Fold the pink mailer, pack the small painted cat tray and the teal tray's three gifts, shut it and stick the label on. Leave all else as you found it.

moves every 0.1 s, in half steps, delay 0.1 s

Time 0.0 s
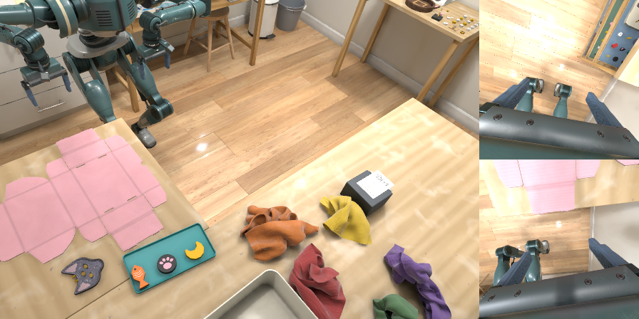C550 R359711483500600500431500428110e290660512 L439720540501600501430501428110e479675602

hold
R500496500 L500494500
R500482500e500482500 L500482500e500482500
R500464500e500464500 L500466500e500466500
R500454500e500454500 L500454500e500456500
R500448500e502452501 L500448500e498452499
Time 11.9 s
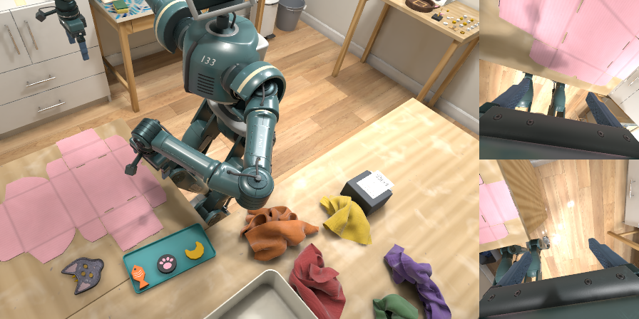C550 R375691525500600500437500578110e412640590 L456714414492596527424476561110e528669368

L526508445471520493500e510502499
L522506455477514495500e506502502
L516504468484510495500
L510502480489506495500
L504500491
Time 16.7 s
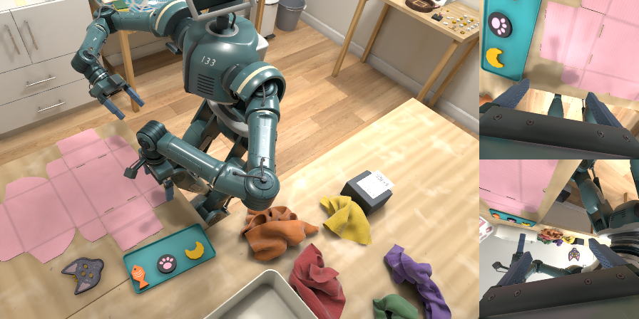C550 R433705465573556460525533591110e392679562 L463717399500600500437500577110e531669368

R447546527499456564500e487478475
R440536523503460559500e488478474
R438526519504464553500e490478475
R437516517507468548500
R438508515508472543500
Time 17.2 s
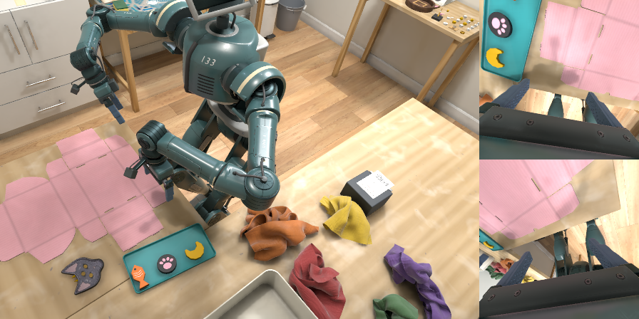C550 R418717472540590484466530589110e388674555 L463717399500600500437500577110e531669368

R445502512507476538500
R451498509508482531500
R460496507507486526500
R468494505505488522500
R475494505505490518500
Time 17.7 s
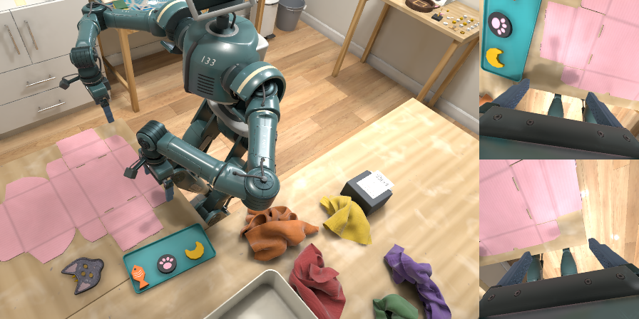C550 R405718475511599497442509581110e387670551 L463717399500600500437500577110e531669368

R483496504503494509500
R492498502502498504500
hold
hold
R510512488500500500486 L491512511500500500486
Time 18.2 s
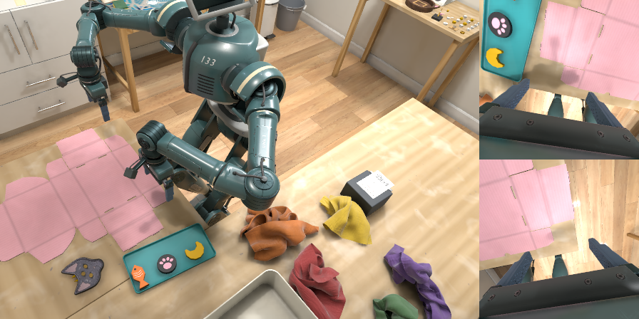C550 R400716476500600500437500577110e386669550 L463717399500600500437500577110e531669368

R521524475500500500473 L481524521500500500473
R524528470 L477528525
R523528472499500502473 L478528526500500500469
R525526473 L478528526
R525526473500500500477 L478528524500500500473
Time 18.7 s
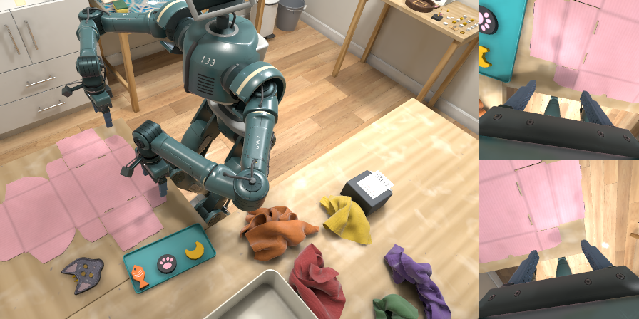C550 R404721471500600500437500577082e386672543 L459722403500600500437500577087e524672369

R523528472 L479528525
R523528472498500499481 L478528526500500500477
R523526472 L478526526
R523526472500502500482 L477526525499500502481
R526526471 L478528524
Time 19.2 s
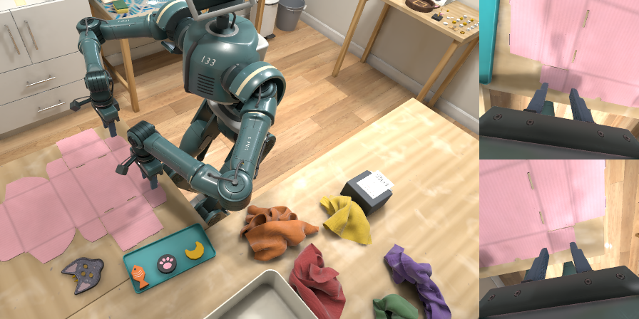C550 R410729463500600500437500577042e386677534 L453730411501600500437500577042e516677372

R525526473500500500482 L479528525502502501481
R523526472 L478528526
R523528472500500500481 L478528526500500500481
R521528475 L480528523
R519528479 L483528520
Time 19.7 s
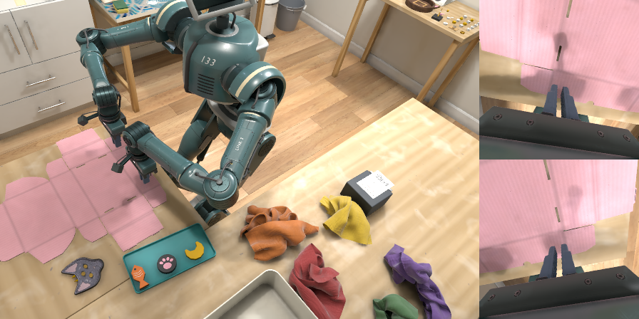C550 R417736455500600500437500578010e388681524 L447737418500600500437500578009e507682375

R514528485 L487528513
R507530493 L493528507
R502530497 L498530503
R501526498 L500528500
R500516500 L500516500
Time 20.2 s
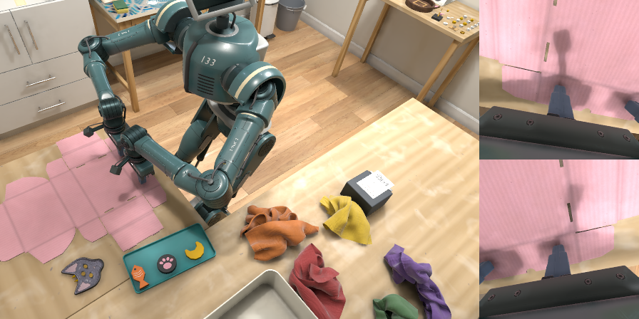C550 R420745451500600500437500578000e390686520 L444746422500600500437500578000e504686378

hold
R500508500500500500500
hold
R499508502 L499510502
R496508509 L496510509
R494508520 L494510520
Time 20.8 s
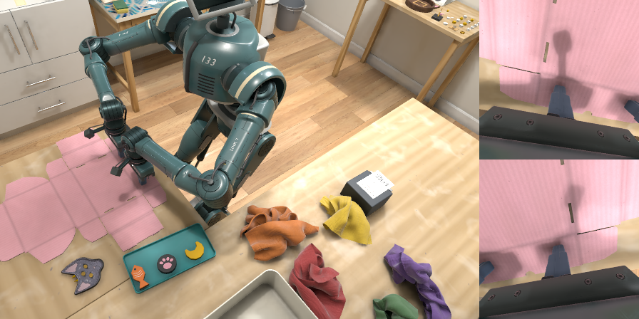C550 R420746451500600500437500578000e390686520 L444747422500600499437500578000e504686378

R492510528 L492510528
R490510527 L492510528
R493510519 L495510518
L501506506
R497510508 L520488480
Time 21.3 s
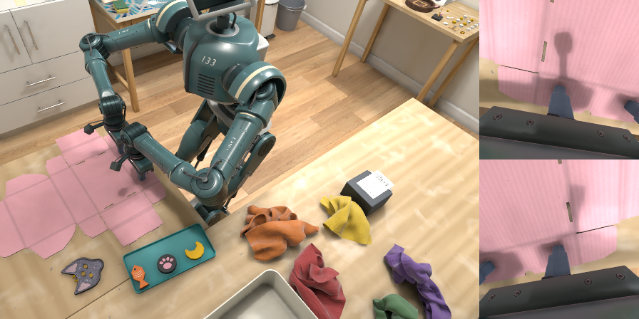C550 R419746455500600499437501578000e389686525 L442747426500600499437501578000e500687380

L543470452
L557474430
L565492421
R498510506 L569500418
L563500424
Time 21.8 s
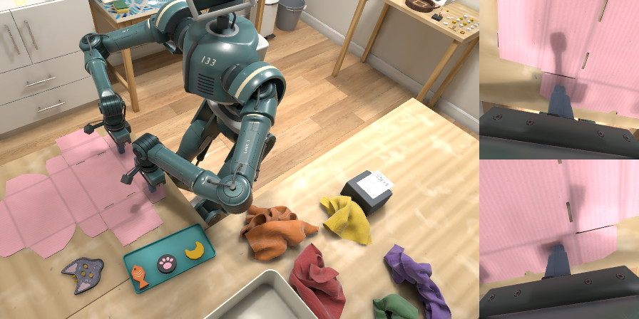C550 R419746455500600499437501578000e389686525 L454743412500600500437500578000e517682373

L538500453
L511500486
hold
hold
L498502499
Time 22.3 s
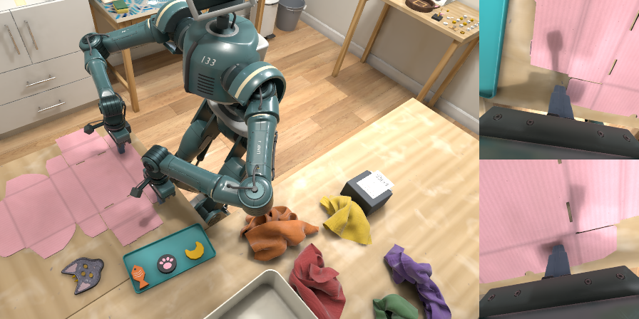C550 R419746455500600499437501578000e389686525 L463743402500600500437500578000e530680370

hold
L500506500
L500516500
L498522499500498500500
L498524499
L496520502
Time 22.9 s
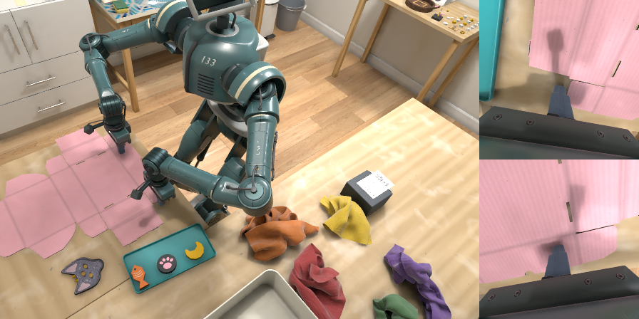C550 R419746455500600499437501578000e389686525 L463745401500600500437500578000e530681370

L493508507
L490504512
L487504516
L489498514504500505500
L492486509511500509500
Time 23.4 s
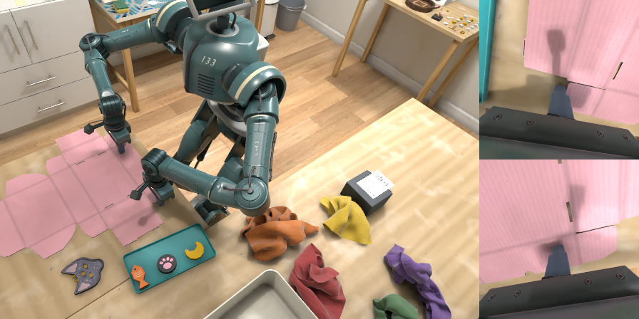C550 R419746455500600499437501578000e389686525 L462748402500600499436501577000e528682371

L493474507519500515500
L492468509525500521500
L490468512527500525500
L486472515529500526500
L484474518530502527500
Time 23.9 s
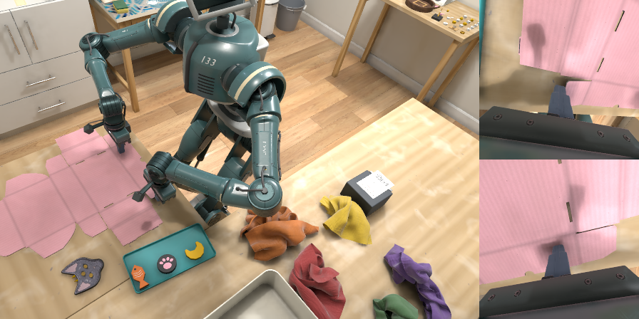C550 R419746456500600500437500578000e389686525 L460742405486598517437478575000e537680370

L481476521530502527500
L477482528525500521500
L471486534516500513500
L468490534500500500500
L469496537484500487500
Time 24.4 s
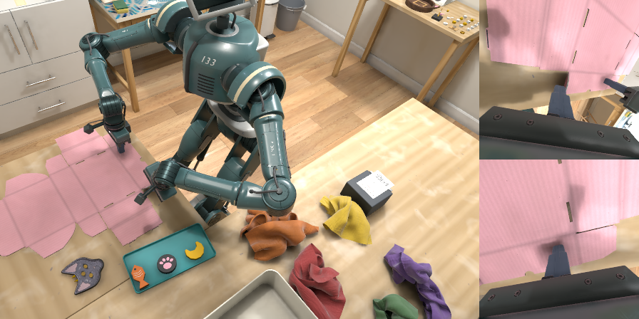C550 R419746456500600500437500578000e389686525 L455736411468587538445450567000e544681371

L469502537474500478500e401498495
L467510536471500474500
L467522536472498477500
L471534534477498480500
R489498514 L477542525485500486500
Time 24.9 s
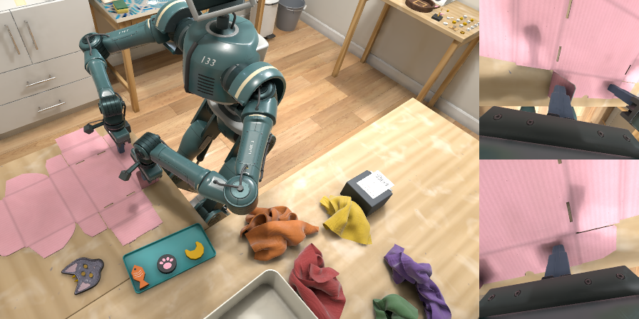C550 R419746456500600500437500578000e389686525 L447737420483596520439474574000e518682372

R467476536500498500500 L485548516
R446466554 L494538510498500499500
R437480569500498500500 L498520503
R433498578
R431506582
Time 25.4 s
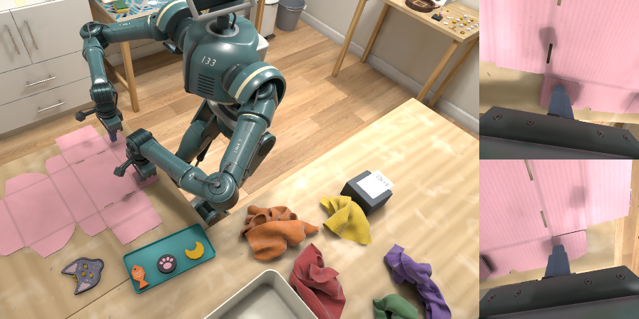C550 R409742467499600500436500577000e387681539 L443746425491599510437486576000e508686376

R446504562
R474502529
hold
hold
hold
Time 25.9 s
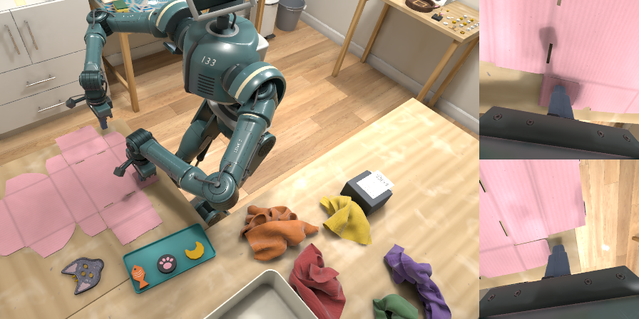C550 R398742480500600500436500577000e389678554 L443746425491599510437486576000e508686376

hold
hold
R498502499
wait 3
R498512499
R498522499
R500524500
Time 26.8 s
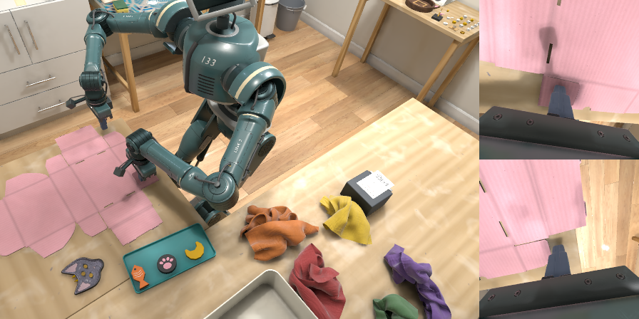C550 R398743480499600500436500577000e389678554 L443746425491599510437486576000e508686376

R501522498
R503514495
R506506490
R510506485
R514504483497500498500
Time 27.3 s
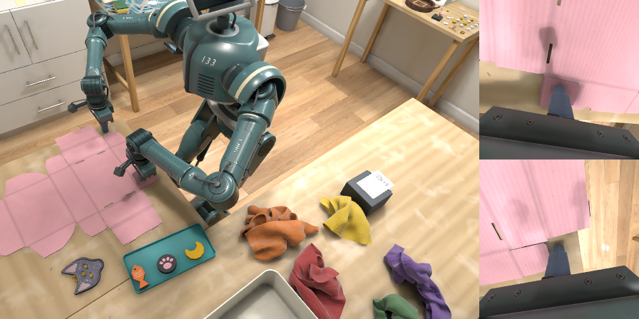C550 R398747480499600500437499577000e389680553 L443746425491599510437487576000e508686376

R510494488493500493500
R504482493487500487500
R505472492479500481500
R509468489474500478500
R513470484470500476500
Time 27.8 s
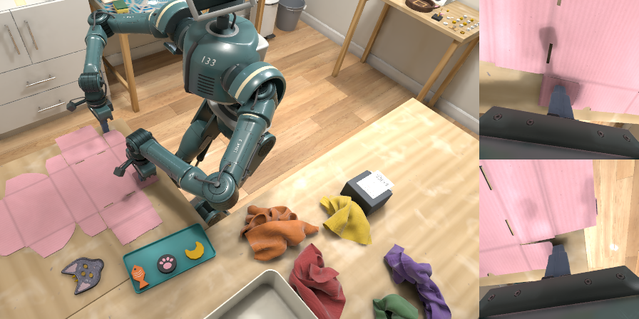C550 R400744477507599491437511577000e390679556 L443746425491599510437486576000e508686376

R514474483469500475500
R517478478470500473500
R522480474471500474500
R525484469480500483500e501498506
R526486467
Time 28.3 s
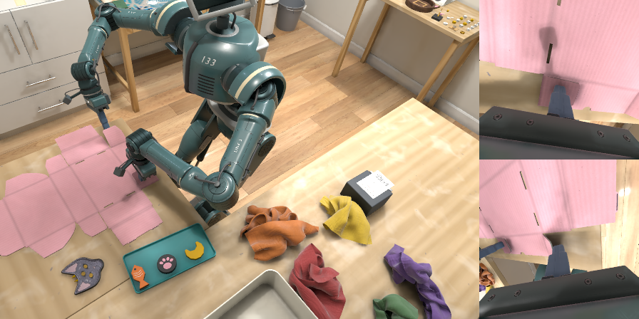C550 R404737473529589465444546569000e393678567 L443746425491599510437486576000e508686376

R531492463507500507500
R531500463521500519500
R529508462527500525500
R529516462529500526500
R528528463526500522500
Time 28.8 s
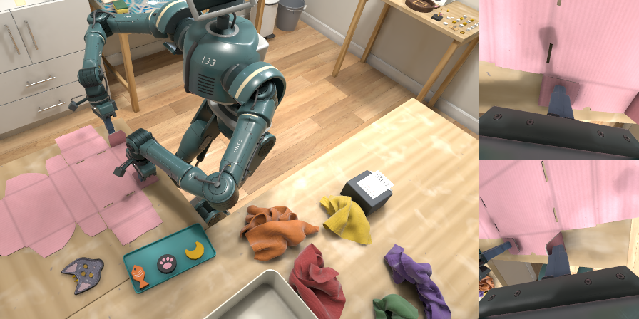C550 R411735464523593471441537572000e388679552 L443746425491599510437486576000e508686376

R525540469520500517500
R519546479511500509500
R510546488
R503530495
R500508500502500501500 L501506498
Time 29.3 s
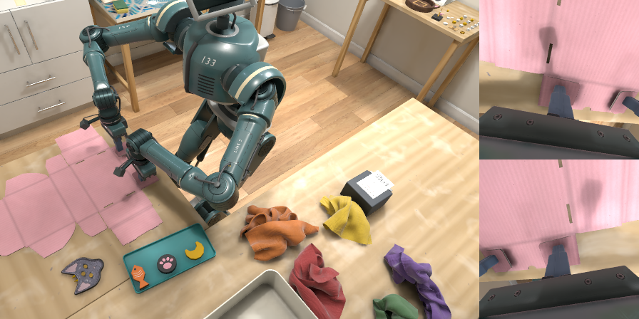C550 R418744456508599489437514576000e388684532 L443746425491599510437486576000e508686376

R491472511507500504500 L508470491494500494500
R478430524511500509500 L520430480488500490500
R465408537512500510500 L528408468488502490500
R455416537512500510500 L525416457489500491500
R431452515507500507500 L482450450493500493500
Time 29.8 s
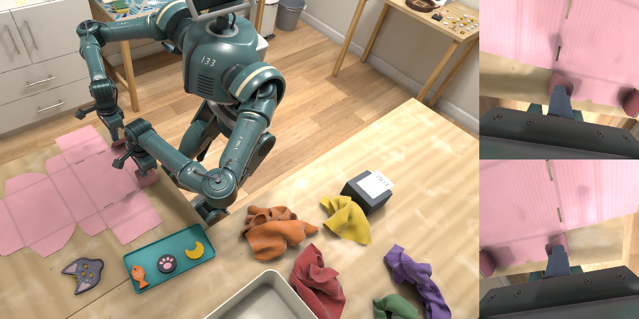C550 R415735459504600495437506577000e386677534 L445736422496600504436494577000e508678374

R408488491503500502500 L435482449
R397508479 L413502451
R399514473 L410508451
R402520470 L411508454
R404526469 L411512454
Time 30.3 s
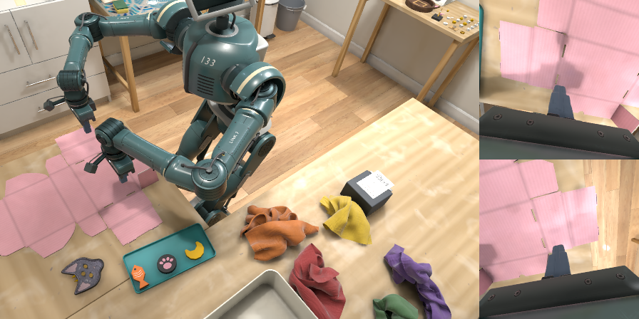C550 R392728460500600500437500577000e385672535 L433727409500600500436500577000e499674377

R405532467 L412526455
R407538467 L416542460
R417550466 L426560467
R432558468 L439570473
R463540481 L465548484
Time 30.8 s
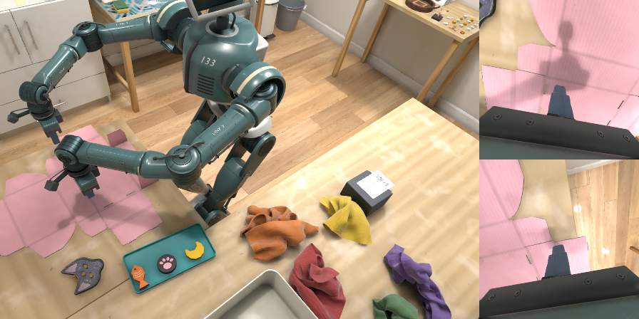C550 R364737451501600500437500577000e387675522 L408736397501600500436500577000e482676389

R488514492 L489518495
hold
L500502500
R500502500
hold
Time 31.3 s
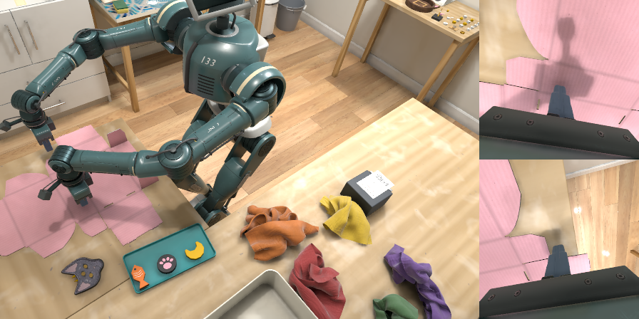C550 R359742448500600500436500577000e388677517 L403742395500600500436500577000e478678394

hold
L497502501
hold
hold
hold
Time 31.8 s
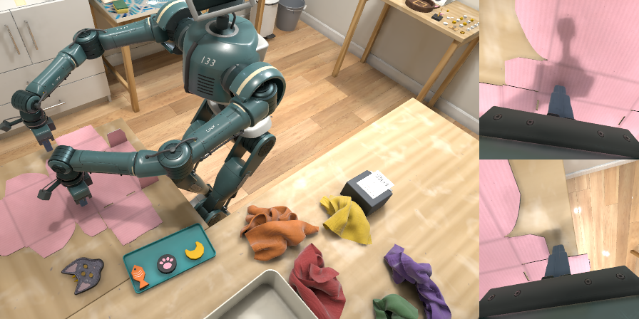C550 R359742449500600500437500577000e388677517 L403742395500600500436500577000e477678395

R503512499 L500512500
R504522498 L500524500
R502526497 L500528500
R502522497 L500526500
R504514493 L500516500
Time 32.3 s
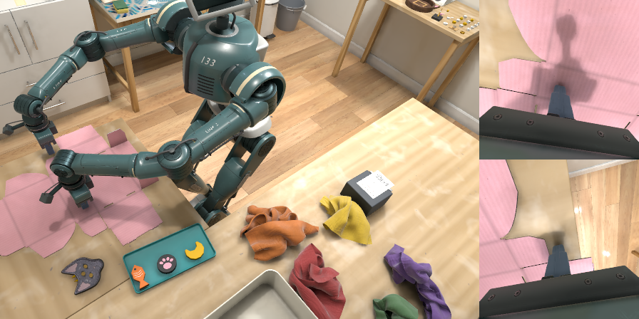C550 R359747448500600500437500577000e389679517 L403747395500600500436500577000e477680396

R508506488
R513506484
R513504484
R510492488493500493500
R505480492487500487500
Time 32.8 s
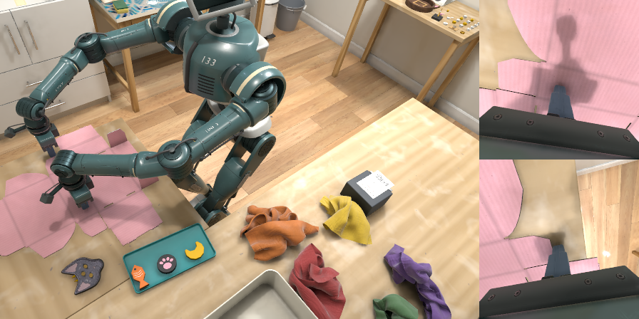C550 R361747446500600499436501577000e389680515 L403747395500600499436500577000e477680396

R505472492479500481500
R509470489474500478500
R511472486470500476500
R514476483471498474500
R516480479471498474500
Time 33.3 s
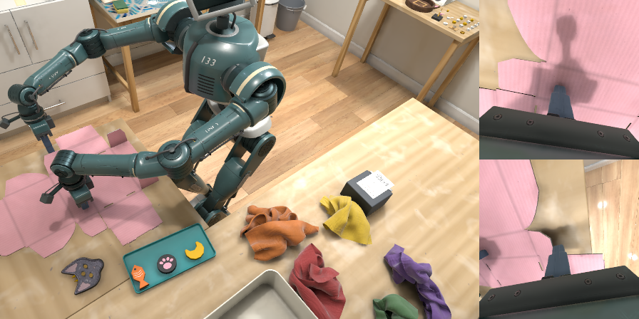C550 R362740444516597480439526575000e388680522 L403747395500600499436500577000e477680396

R521482475473500475500
R528486468480500483500
R533492460
R534498458507500507500
R529500462521500519500
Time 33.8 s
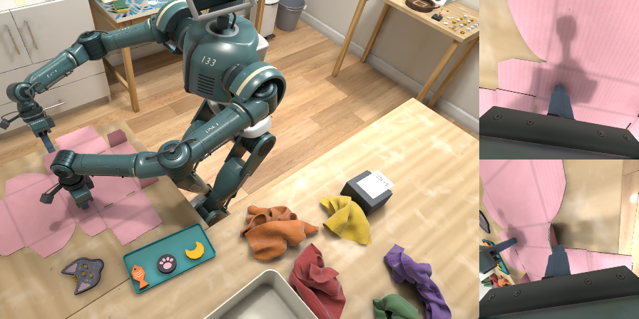C550 R369735436531588463444548568000e388683523 L403747395500600499436500577000e477680396

R529508462528500523500
R532516461530500524500
R530528465526500522500
R525540469520500517500 L503508495
R516546479511500509500 L522488474
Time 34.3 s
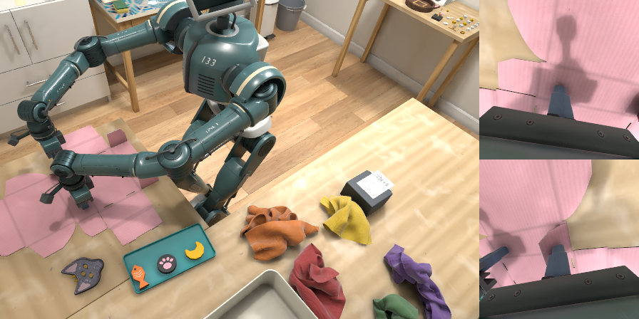C550 R378739426512598486437518576000e392679507 L403747395500600500436500577000e477680396

R508544488 L545468445
R503530495 L559470431
R504514498499500502500 L566490424
R503514499 L567506417
L564506422
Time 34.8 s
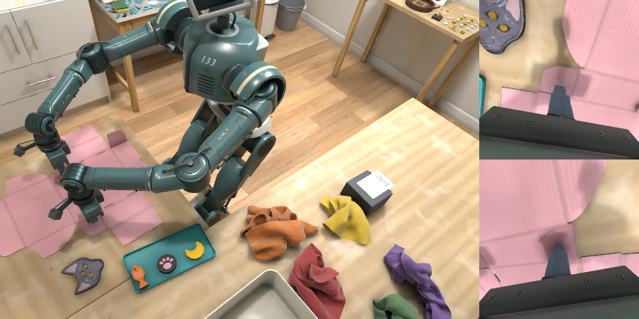C550 R379745424508599489437514576000e395681501 L417743378499600500436500577000e489678384

L540502452
hold
hold
L498502499
hold
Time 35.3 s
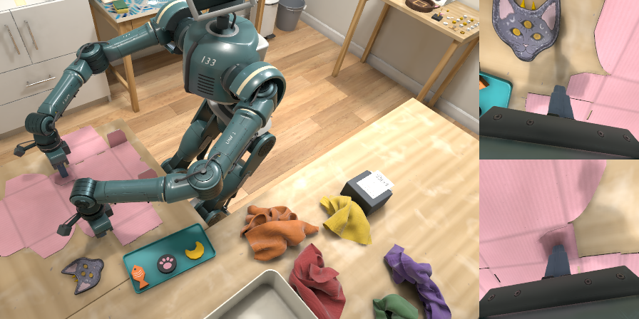C550 R379745424508599489437514576000e395681501 L424743370500600500436500577000e497678379

L499502497
hold
hold
L498512499
L496522500
L496528500
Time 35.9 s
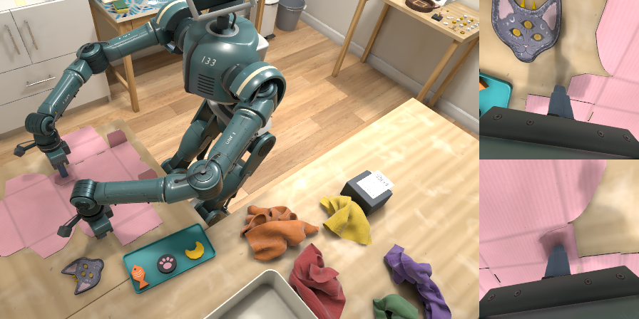C550 R379745424508599489437514576000e395681501 L424745369500600500436500577000e497678379

L497526501
L494516506
L492506509
L487506513
L486504515503500502500
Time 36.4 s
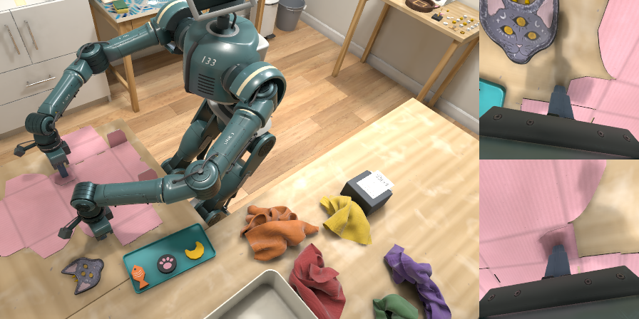C550 R379745424508599489437514576000e395681501 L423748370500600499436501577000e496680380

L491494511508500505500
L493482507514500511500
L491470511521500519500
R503514499 L489468514528500523500
L485470516529502526500
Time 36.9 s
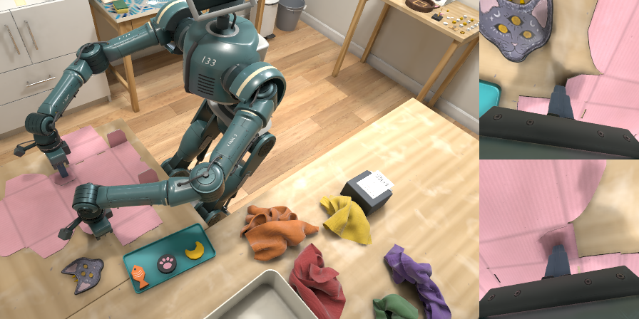C550 R379745424508599489437514576000e395681501 L422743372491599511436485576000e499680379

L483474520530502527500
L479478522530500527500
L477482525530500524500
L471486534521500519500
L468488534
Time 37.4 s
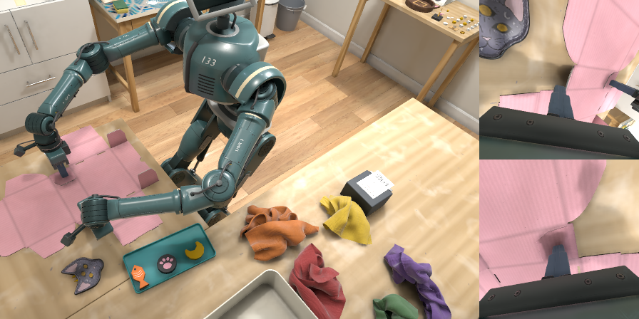C550 R379745424508599489437514576000e395681501 L418737376471589535443455569000e506683376

L467492536493500493500
L467500536477500480500
L466510538471500474500
L467518536473500475500
L469530533475500479500
